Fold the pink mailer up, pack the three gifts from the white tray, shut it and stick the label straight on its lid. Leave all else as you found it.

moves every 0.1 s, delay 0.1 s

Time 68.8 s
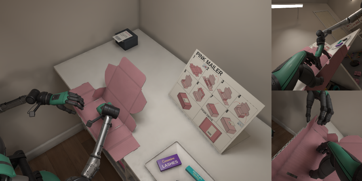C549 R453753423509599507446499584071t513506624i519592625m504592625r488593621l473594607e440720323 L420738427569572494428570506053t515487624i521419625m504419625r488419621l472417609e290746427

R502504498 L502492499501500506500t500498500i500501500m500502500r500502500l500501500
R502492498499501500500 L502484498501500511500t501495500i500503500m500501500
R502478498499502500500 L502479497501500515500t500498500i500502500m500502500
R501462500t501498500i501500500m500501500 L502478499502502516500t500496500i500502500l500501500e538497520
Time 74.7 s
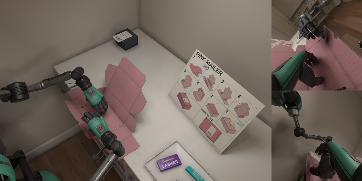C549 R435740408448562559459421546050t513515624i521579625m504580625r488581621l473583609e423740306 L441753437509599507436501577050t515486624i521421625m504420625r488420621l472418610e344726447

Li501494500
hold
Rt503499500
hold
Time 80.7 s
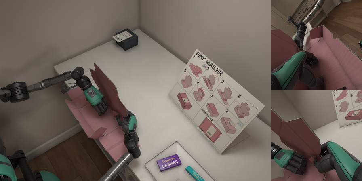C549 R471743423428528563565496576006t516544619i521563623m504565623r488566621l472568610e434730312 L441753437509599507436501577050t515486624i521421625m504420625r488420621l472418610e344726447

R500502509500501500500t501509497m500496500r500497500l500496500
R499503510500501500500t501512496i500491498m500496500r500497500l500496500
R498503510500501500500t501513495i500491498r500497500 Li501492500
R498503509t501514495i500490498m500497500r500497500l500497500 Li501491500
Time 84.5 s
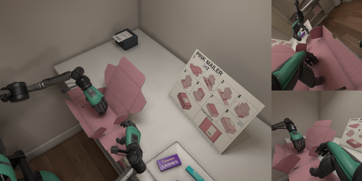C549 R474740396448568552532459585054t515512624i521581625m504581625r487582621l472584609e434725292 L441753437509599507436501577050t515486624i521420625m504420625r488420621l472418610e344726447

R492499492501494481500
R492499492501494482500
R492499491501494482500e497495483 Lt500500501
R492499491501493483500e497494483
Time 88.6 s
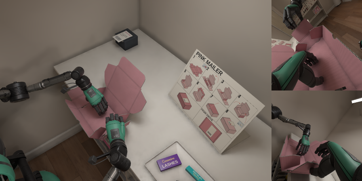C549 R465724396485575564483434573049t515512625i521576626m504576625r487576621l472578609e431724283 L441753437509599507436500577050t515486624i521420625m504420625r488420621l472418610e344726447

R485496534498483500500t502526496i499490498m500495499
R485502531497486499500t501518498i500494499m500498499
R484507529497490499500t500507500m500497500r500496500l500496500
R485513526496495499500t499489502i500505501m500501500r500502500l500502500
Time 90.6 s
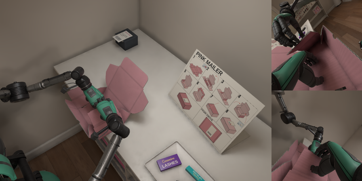C549 R451728418471580552461440570040t515518625i521573625m504573626r487573622l472575609e438725306 L441753437509599507436501577050t515486624i521420625m504420625r488420621l472418610e344726447

R522491474 Li501493501
R524495471t500504499 Lt500501500
R525500470500500501500
R525502470t500500499i500502500m500503500r500502500l500502500
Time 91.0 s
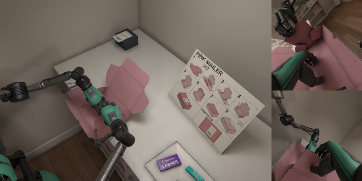C549 R458724408472579555463438570039t515519625i521573625m504572625r487573622l472575609e438724301 L441753437509599507436501577050t515486624i521421625m504420625r488420621l472418610e344726447

R524500471501500502500
R522496474502501502500t500497500i500503500m500503500r500503500l500503500
R517494481503501502500e501495490
R512494488502501502500
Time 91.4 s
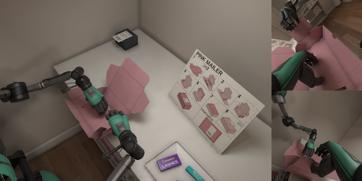C549 R467722394471577557465436568042t515518624i521575625m504575625r487576622l472578609e438722294 L441753437510599506436501577050t515486624i521421626m504420625r488420621l472418610e344726447

R507497496
R504500500
Lt500500501i501492500
hold
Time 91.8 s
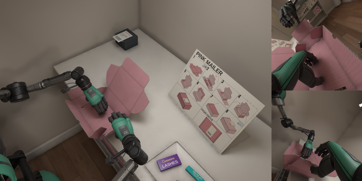C549 R469721392470575559466434567043t515518624i521576625m504576625r487577622l472578609e438721293 L441753437510599506436501577050t515486624i521420626m504420625r488420621l472418610e344726447

hold
hold
hold
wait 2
R502500500499500499500 L500513500
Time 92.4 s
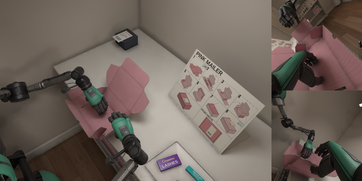C549 R469721392470575559466434567043t515518624i521576625m504576625r487577622l472578609e438721293 L441753437509599507436500577050t515486624i521420625m504420625r488420621l472418610e344726447

R501498499497499498500t500498500i500502500m500502500r500502500l500502500 L499506500
R500493497493499497500 L499492499
R498489495490499496500t500498500i500502500m500502500r500502500l500502500 L499475499t501502500
R496486494489500494500 L499457499t500501500i500501500
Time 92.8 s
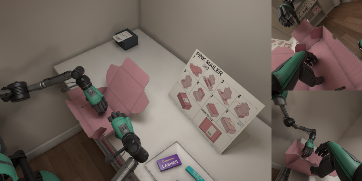C549 R470719391472580553464440571046t515516624i521577625m504577625r487578621l472580609e439719292 L441751437508599507436500577054t515486625i522414626m504420625r488420621l472418610e344726448

R493487496489500494500i500501500m500501500 L497451500499498500500t500503500i499503500m500497500r500497500l500497500
R490491504489500494500 L494459502498495500500i499504500
R487496512488499494500 L491471504498491500500t500504500i499500500m500496500r500496500l500496500
R484501520488499494500 L488484506497487500500t500505499i500498500m500495500r500495500l501498500
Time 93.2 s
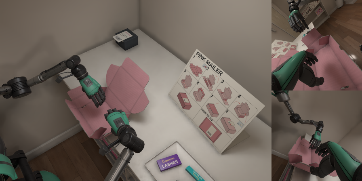C549 R467715390479590540459455579048t515516624i521578625m504578625r487579621l472581609e442713292 L439733437508600505433502574056t515488625i521416626m504418625r488417621l472415610e346721450

R482502525488500494500 L485490506497484499500t500504499m500497500r500497500l500497500
R481503527489501494500 L483494506497483499500t500506500i500494500m500494500r500494500l500494499
R480504527489500493500 L483494506497483499500t500503500i500498500m500498500r500498500l500497499
R482506527490500493500 L484494507496483500500t500507500i500493500m500493500r500493500l500494498
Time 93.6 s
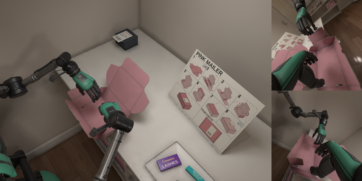C549 R458717401488597521455476586048t515516624i521578625m504579625r487579621l472581609e446710302 L432728440509600503416506554068t515495624i521411626m504412625r487411621l472410609e337724453

R484509527491500493500t500499500i500501500m500501500r500501500l501501500 L484494507496483500500t500502500i500498500m500497500r500497500l500497499
R486515527493499493500 L484494507497483500500t500507500i500493500m500492500r500492500l500493497
R487520528495497493500e501498524 L484494506497483499500t500503500i500498500m500497500r500498500l500497499
R489523528496497492500 L484495505497483499500t500507500i500493500m500493500r500493500l500493497
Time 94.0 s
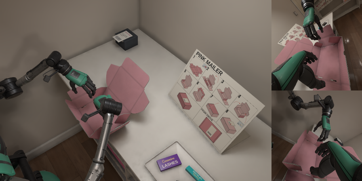C549 R453721411497599511452489587049t515515624i521579625m504579625r487579621l473582609e447708311 L427726443509600500406508534078t515500624i521406626m504406625r487405622l473407608e331726454

R491525527497497492500 L486496505497483499500t500503500i500497500m500497500r500497500l499495498
R493528523498498493500 L489498503498483497500t500507500i500494500m500492500r500492500l499493496
R497530518499498495500t500499500i500501500r500501500l500501500 L492500500499483495500t500503500i500497500m500497500r500497500l500497499
R500533511 L495503497500483494500t500507499i500493499m500493500r500493500l500494497
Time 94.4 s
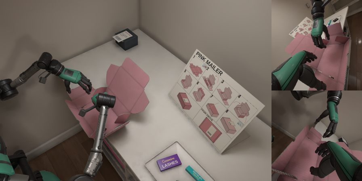C549 R450732421507600506448498586049t515515624i521579625m504579625r487579621l473582609e446709320 L422725445513599499401513510092t515507624i521400626m504399625r487399622l472401605e324728454

R502533506 L497505496500482494500t500502500i500498500m500498500r500498500l500497498
R502532503 L498506495500482493500t501507497i500493497m500493498r500493498l500495497
R502527501 L498505495500482493500t501504499i500497499m500497500r500498500l500498499
R501524500500500499500 L498505496500482493500t500508496i500492496m500492497r500492497l500493495
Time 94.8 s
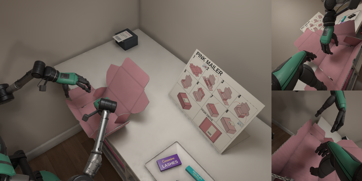C549 R451745424508600506447499585050t515514624i521580625m504579625r487580621l473582609e444714322 L421726444523597503404523484095t515512623i521394624m504394625r487393621l472396602e318733450

R500520500 L498505496500482493500t500504498i500496498m500496498r500496498l500496497
R499516500 L498506495500482492500t500508496i500490494m500492495r500491495l500493495
R500513500 L498505495500482492500t500503498i500497498m500499499r500499499l499496497
R500512499 L498505495501483493500t500505497i500492494m500495496r500495496l499494495
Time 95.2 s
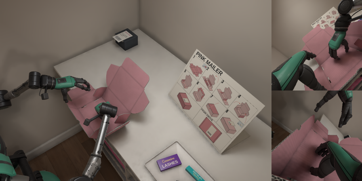C549 R451753424508599506447499585050t515514624i521580625m504579625r487580621l473582609e443717322 L420728442532594509415533460095t515519619i521389622m504386621r487386618l472391599e315739445

R501514499 L498505496501485494500t500501499i500498498m500501500r500501500l500499499
R501515499 L499505498500488496500t500504498i500492494m500494496r500494496l500495496
R501517499 L501504500500492497500t499508495i500490493m500491494r500491494l499492493
Rt501500501i500502501
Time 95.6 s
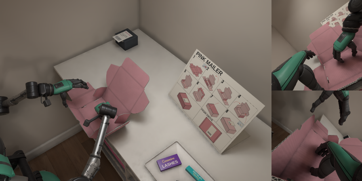C549 R451753424509599508447498585051t514513624i521579625m504579625r487580621l473582609e442717322 L419729441537591517427539444095t515523617i521384618m504383619r487383615l472386595e314743438

L502501501t497505496
Lt500502498
Ri501503501 Lt501501499
Ri501504501
Rt502501500
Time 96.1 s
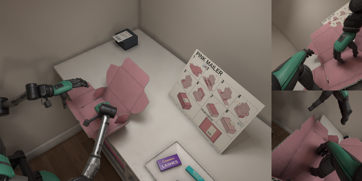C549 R451753424509599507447498585051t514513624i521578625m504579625r487580621l473582609e442717322 L419729441537591518429540443095t515530612i521377613m504376614r487375610l471380589e315744438

Ri501505501 L502501502
L502501503
hold
Rt502502501i501506502
hold
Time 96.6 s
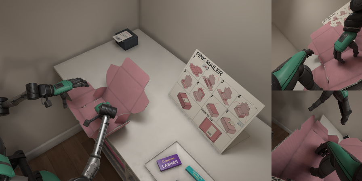C549 R451753424509599508447498585051t514513624i521578625m504579625r487580621l473582609e442717322 L419729441537591518428540443095t515530612i521377613m504376614r487375610l471380589e315744438

hold
Ri501507500 L502507502
Rt502501500i501507500 L503513503
L505521504499499501500
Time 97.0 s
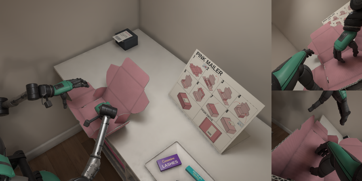C549 R451753424508599508447497585050t515514625i521579626m504579625r487580621l473582609e442717321 L419731441537591518428540443095t515530612i521377613m504376614r487375610l471380589e314744438

Ri501507500 L507524506
L513520510
L517511514
L520503516
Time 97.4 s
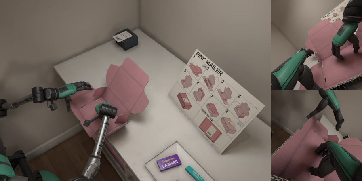C549 R451753424509599508447498585050t515514624i521579625m504579625r487580621l473582609e442717322 L422738444536592517429539442095t515531612i521377613m504376614r487375610l471380589e312745436

Ri501507500 L519499515
L514490510
L509483506500500500500
Rt502500500i501507501 L507480505497500503500
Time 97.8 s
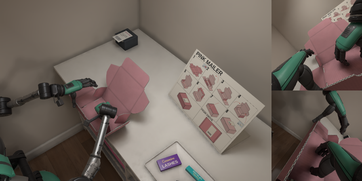C549 R451753424509599507448499585050t515514624i521580625m504579625r487580621l473582609e442717322 L428735448536592517428539442095t515531612i521377613m504376614r487375610l471380589e320743438

L509483506494500507500t500499501
Ri501508501 L513491509491501511500
L516499511488502513500
Rt503500501 L517503512487502514500
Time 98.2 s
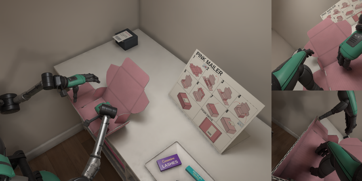C549 R451753424509599508447498585050t515514624i521579625m504579625r487580621l473582609e442717322 L432730450523597506423522440095t515530613i521377613m504376614r487375610l471380589e332738440

L517505512487502514500
Rt503499501 L515508510488501513500
Ri500508501 L511512507489501512500
L505515503492500509500
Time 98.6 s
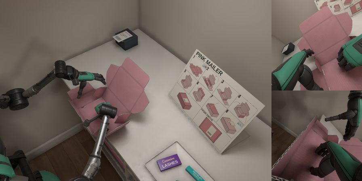C549 R451753424509599507447498585050t515514624i521579625m504579625r487580621l473582609e442717322 L437733453504599488420496440095t515530613i521377613m504376614r487375610l471380589e344732441

L500515501495500506500
Rt502499500 L495511498
Ri500509501 L493507496499500501500
L490504493500500499500
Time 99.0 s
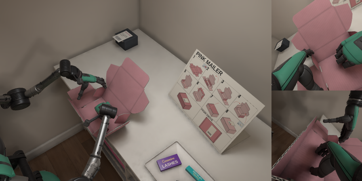C549 R451753424509599508447498585050t515514624i521579625m504579625r487580621l473582609e442717322 L435737452499599484420490441095t515530613i521377613m504375613r487375610l471380589e344732441

Rt503499500 L489503492501500499500
Ri501510501 L488503492501500499500m500504502
L488504492501500500500
Rt503498501i501510500 L487505491m500505503
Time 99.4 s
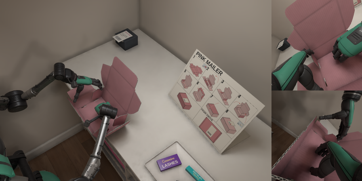C549 R451753424508599509447497585050t515514624i521579626m504579625r487580621l473582609e442717321 L430737448502599486420493440095t515530613i521377613m504373612r487375610l471380589e338736440

L487505491m500506503
L488506492499501501500
Ri500510500 L490507493501501500500
L493510495504500496500m499504502
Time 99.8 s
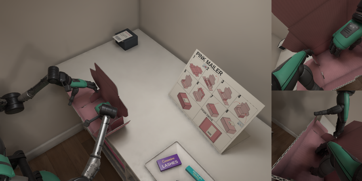C549 R451753424509599508447498585050t515514624i521579625m504579625r487580621l473582609e442717322 L424738444503599488420495441095t515530613i521377613m504376614r487375610l471380589e334739439

L496513497507500492500
Ri501511500 L498515499510500489500
L500516500511500488500e466510496
L502515500510499488500e470507496
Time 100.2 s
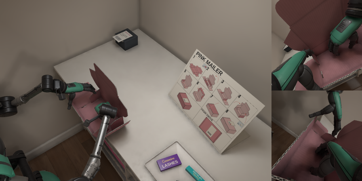C549 R451753424509599508447498585050t515514625i521579625m504579625r487580621l473582609e442717322 L423742443516599499421513441095t515530613i521377613m504377614r487375610l471380589e325742437

Rt503497500 L503513500509499490500
L503510501505499494500
L502507501502500497500t500500499
Lm501502501
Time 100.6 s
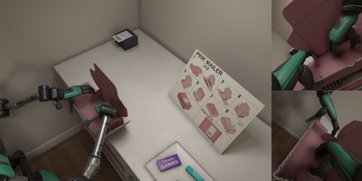C549 R451753424509599508447498585050t515514624i521580625m504579625r487580621l473582609e442717322 L424745443529595510424530442095t515530612i521377613m503377614r487375610l471380589e315745435

Rt503496501 L502504502
Lm501502501
hold
Ri500511500
hold
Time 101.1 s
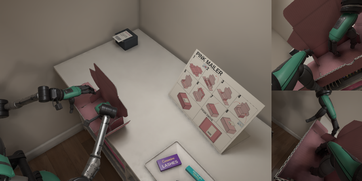C549 R451753424509599508447498585050t515514624i521580625m504579625r487580621l473582609e442717322 L424745443530595511424530442095t515531611i521377613m504377614r487375610l471380589e315745435

L502504501t500499501m500501500
L503505500
L504507499499500502500t499500500
Ri501511501 L505507498t500501499
Rt503495501 L509507498498499502500t500502499
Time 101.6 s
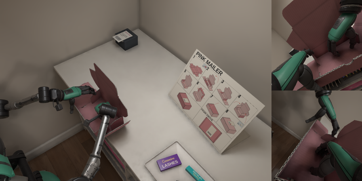C549 R451753424509599507447498585050t515514624i521580625m504579625r487580621l473582609e442717322 L425746442529595511424530442095t514530612i521377613m505375613r487375610l471380589e315745435

L512507499
L513507501t501499501i500503502m499502501r500505504l501504504
Rt504495500 L511507503t501495503i500505502r500506505l501505505
R501518499498500501500 L508507503
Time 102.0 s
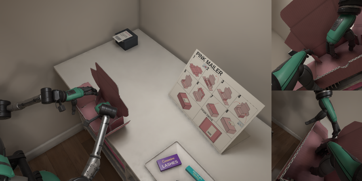C549 R451753424509599508447498585050t515515625i521580626m504579625r487580621l473582609e442717322 L428746442529595511425530441095t515532611i521377613m505373612r487377612l471382591e318745434

Rt504494500 Lr500503502
Li499503502
Ri502511500 L503508502t500498501
Lt500498501i499503502
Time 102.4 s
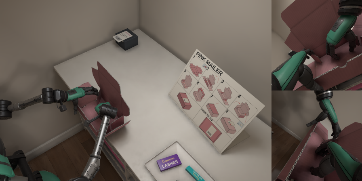C549 R451753424508599508447498585050t515514624i521580626m504579625r487580621l473582609e442717322 L429746442530595511425530441095t515527614i522378614m504374612r487382615l472385594e319745434

Rt504494500 Lt500497502i499503501m500504502r500494495l499495495
Lt501496502
R501517499 Lt501496502i499504501
R501513499t503493500 Lt501497502m500505503
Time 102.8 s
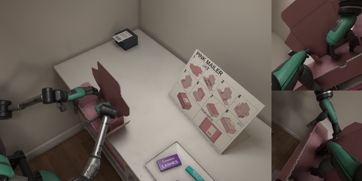C549 R451753424508599508447497585050t515514624i521580626m504579625r487580621l473582609e442717322 L429746442530595511425530441095t515523616i522379614m504374611r487376610l471382591e320745434

R501507500i501511499 Lt500500501i499502501
R501493500 Lt500502499i499500501m500504503
R501476501t500499500i501506499 Lt500503498i499500500m500503503
R502457500t498512500i499490500m500498500 Lt501504498
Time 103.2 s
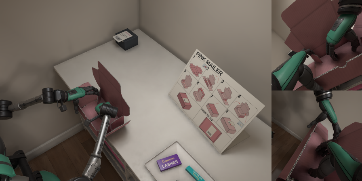C549 R451751424508599506447499585061t518508624i522590625m504579625r487580621l473582609e442717322 L429746442530595511425531441095t515524616i522377613m505373611r487376610l471381591e320746434

R501450497500501501500t499524497i499482499m500495499l500499500e510479501 Lt500503498i499501500
R503451488501502503500t498504500i499495500m500500501 Lt500503499
R506456478502502506500i500500501m500502500 Lt500502499
R509462468504503509500 L501507501t500497501i499503502m499506503
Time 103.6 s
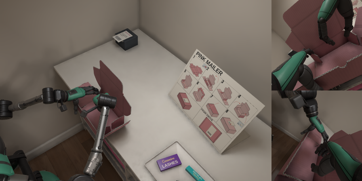C549 R452731420506600507449497586040t516522623i521578625m504577625r487580621l473582609e446710321 L429746442530595511425531441095t515528614i522376612m505372611r487376610l471381591e320746434

R511467462505503511500i500499501m500501500r500499500 Lt500493503i499505503m499507503
R516475460508503511500i500499500 Lt500492504m499507504
R520483460511501511500 Lt500495503i499508505r500508506l501505505
R525490461514500510500 Lt501499500i499502501m500505503r501500500l500499499
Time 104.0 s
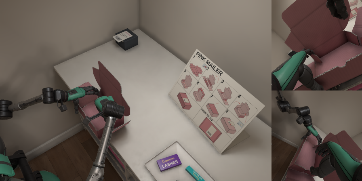C549 R456718405493598518454481587049t515515624i521579626m504579625r487580621l473582609e447708308 L429746442530595511425530441095t515523616i522378614m504373612r487376610l471381591e320745434

R528495462515500510500 Lt501502499i499504503r500506505l501505504
R528501464516500510500
R527506467516500510500
R525513470516501509500e487512479 Lt500499500i499502500r500495495l499494495
